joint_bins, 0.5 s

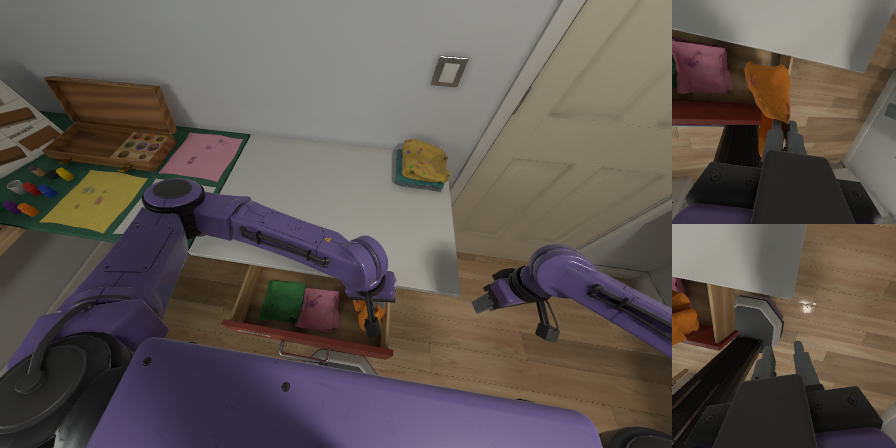R joints 75 92 81 131 -74 -82 43, 332 -323 906, -4 13 -99, 33 -93 -14, 28. L joints 75 22 83 123 -88 -84 127, 296 -63 932, 0 -29 -96, -1 -96 29, 9. Torso joints 817. Base. Head 9 57. Camera 119 10 1520, 53 8 -84, 15 -99 0

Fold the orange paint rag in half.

128 128 128 128 128 128 128 77 168 128 157 111 204 94 120 11 128 128 128 128 128 128
